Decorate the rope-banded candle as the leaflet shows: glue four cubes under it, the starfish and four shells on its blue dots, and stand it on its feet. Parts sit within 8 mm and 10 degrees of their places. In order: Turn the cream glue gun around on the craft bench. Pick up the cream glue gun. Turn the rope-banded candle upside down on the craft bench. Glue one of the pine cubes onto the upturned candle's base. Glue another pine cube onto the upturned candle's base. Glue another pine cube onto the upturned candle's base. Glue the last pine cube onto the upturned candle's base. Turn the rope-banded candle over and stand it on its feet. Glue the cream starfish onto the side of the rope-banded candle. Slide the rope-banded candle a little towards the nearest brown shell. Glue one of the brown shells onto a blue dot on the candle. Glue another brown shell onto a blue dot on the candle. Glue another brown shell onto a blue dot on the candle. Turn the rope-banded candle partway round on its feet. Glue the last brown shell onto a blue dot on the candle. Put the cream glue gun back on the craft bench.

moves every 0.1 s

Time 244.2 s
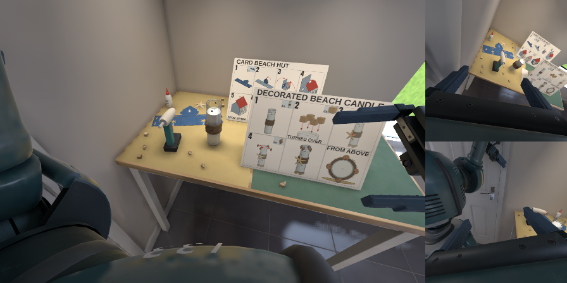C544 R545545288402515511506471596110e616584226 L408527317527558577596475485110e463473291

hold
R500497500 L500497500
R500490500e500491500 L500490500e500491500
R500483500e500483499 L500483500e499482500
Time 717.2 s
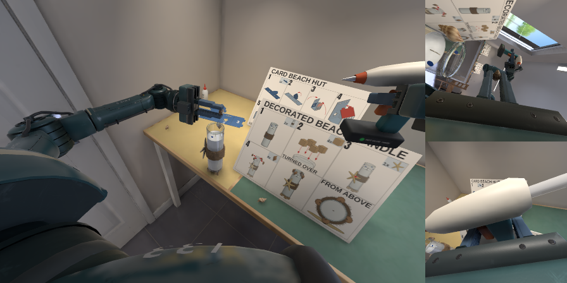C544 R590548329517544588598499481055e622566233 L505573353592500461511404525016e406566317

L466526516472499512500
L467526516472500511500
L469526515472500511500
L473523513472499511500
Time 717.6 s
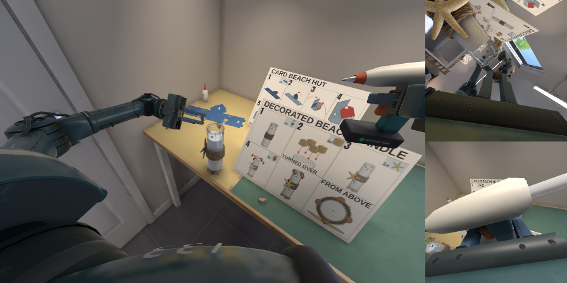C544 R590548329517544588598499481055e622566233 L491584360592499462525425561016e405565317

L477521511471499512500
L484518508471500512500
L491515506472500512500
L500511501473500511500
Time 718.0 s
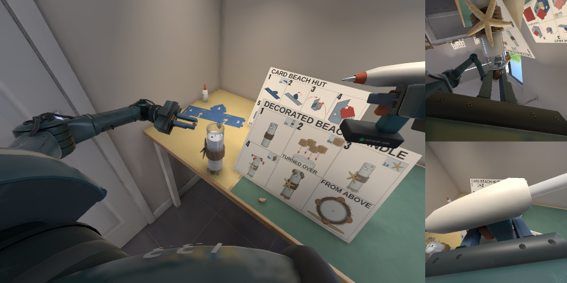C544 R590548329517544588598499481055e622566233 L485591363593500462535462586016e407567317

L508507497475499510500
L516504494483499507500
L520501492491500504500
L518500493
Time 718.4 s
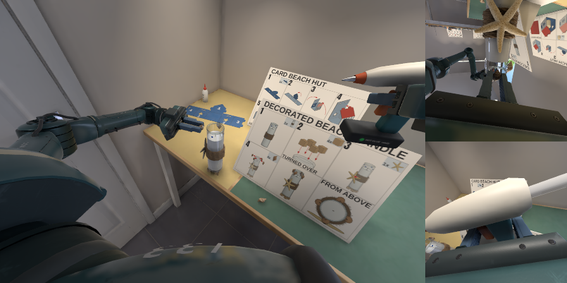C544 R590548329517544588598499481055e622566233 L492592360593500463537485592016e408567318

L512500495
L506500497
L504500498
L503500499
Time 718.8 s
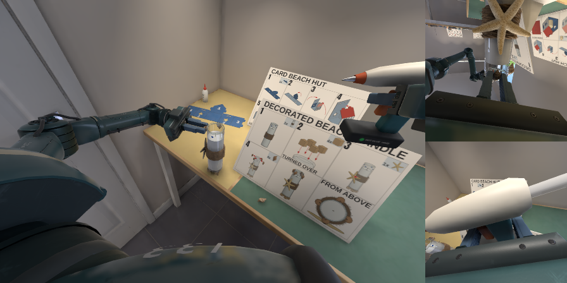C544 R590548329517544588598499481055e622566233 L495592359593500463537484592015e408567318

hold
hold
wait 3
L501500499
hold
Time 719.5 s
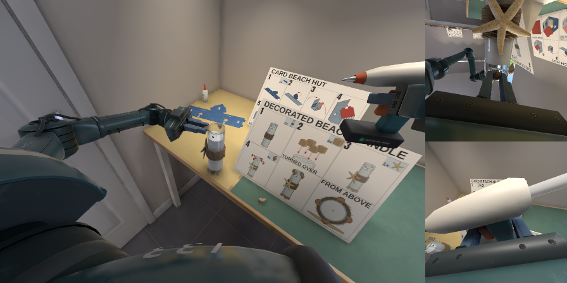C544 R590548329517544588598499481055e622566233 L495592359593500463537484592015e409567318

hold
hold
hold
L501500500
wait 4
L501500499
hold
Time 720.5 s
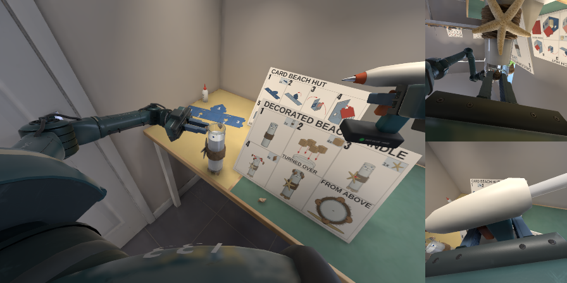C544 R590548329517544588598499481055e622566233 L495592359593500463537484592015e409567318

hold
hold
hold
hold
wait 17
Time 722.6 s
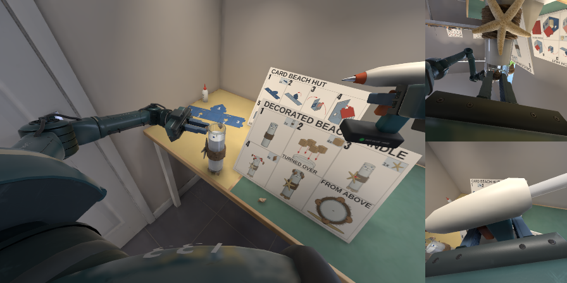C544 R590548329517544588598499481055e622566233 L495592359593500463537484592015e409567318

hold
hold
hold
hold
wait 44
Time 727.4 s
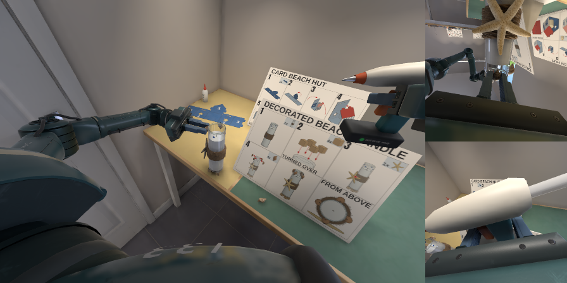C544 R590548329517544588598499481055e622566233 L495592359593500463537484592015e409567318

hold
hold
hold
hold
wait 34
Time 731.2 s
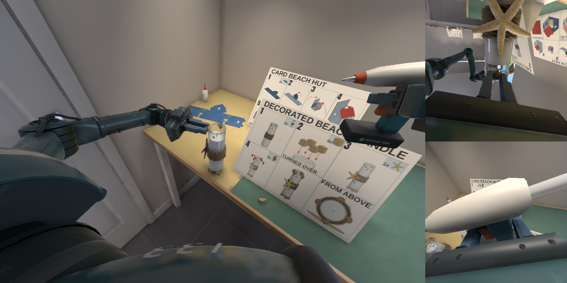C544 R590548329517544588598499481055e622566233 L495592359593500463537484592015e409567318

hold
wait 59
L499500500
L497500501
L496500501
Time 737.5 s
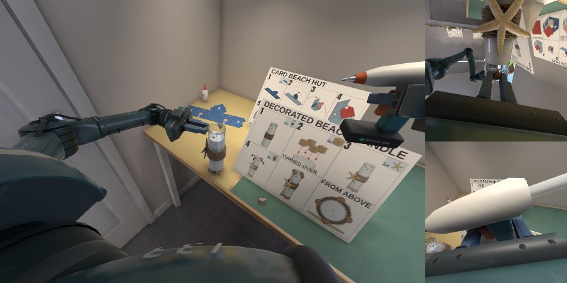C544 R590548329517544588598499481055e622566233 L495592359593500463537484592015e409567318

L496500501
L497500501
L497500501
L498500501
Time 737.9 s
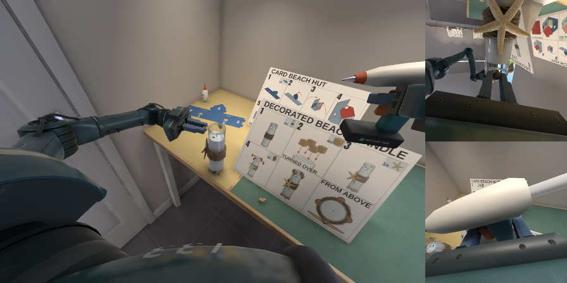C544 R590548329517544588598499481055e622566233 L494593360593500463537484592015e408567318

hold
hold
hold
L490499504502500499500
